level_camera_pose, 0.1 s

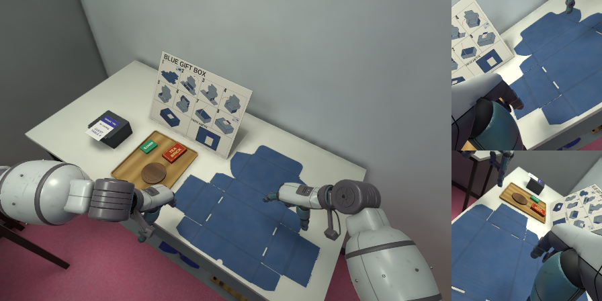R 236 752 329, 0 100 1, -79 -1 62, 85, tips 22 -14 152, 22 129 153, 8 54 93. L -152 758 299, -9 99 -14, -51 -17 -85, 83, tips 21 14 152, 22 -125 154, 8 -55 93. Camera 883, 5 80 60, 100 -7 0
R559688332500600501421499562085t500500500i500500500m500500500 L462689325491599486449483415083t500500500i500500500m500500500

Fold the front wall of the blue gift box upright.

L462691325491599486449483415084i500496498m500500501
